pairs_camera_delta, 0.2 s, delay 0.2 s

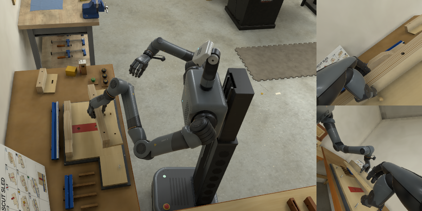R -126 -184 1884, -42 90 12, -33 -3 -94, 46, tips 16 15 123, 26 77 124, 6 78 124, -15 78 121. L -329 36 1684, -12 69 71, 95 -14 30, 31, tips 17 -19 124, 25 -67 125, 6 -67 125, -14 -67 121. Base. Camera 1454, 8 -69 -72

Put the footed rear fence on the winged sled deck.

R: position x=+0 y=+1 z=-2 rotation rx=+0.1 ry=+0.0 rz=+0.0 grip=+1 thumb thumb_x=+0 thumb_y=-1 thumb_z=+0 index index_x=+0 index_y=+0 index_z=+0 middle middle_x=+0 middle_y=+0 middle_z=+0 ring ring_x=+0 ring_y=+0 ring_z=+0 | L: position x=+0 y=+0 z=-4 rotation rx=+0.2 ry=+0.1 rz=-0.2 grip=-15 thumb thumb_x=+2 thumb_y=-30 thumb_z=-9 index index_x=-1 index_y=+17 index_z=-5 middle middle_x=+0 middle_y=+9 middle_z=-3 ring ring_x=+0 ring_y=+4 ring_z=-1 | base forward=+0 left=+0 turn_left=-5.4
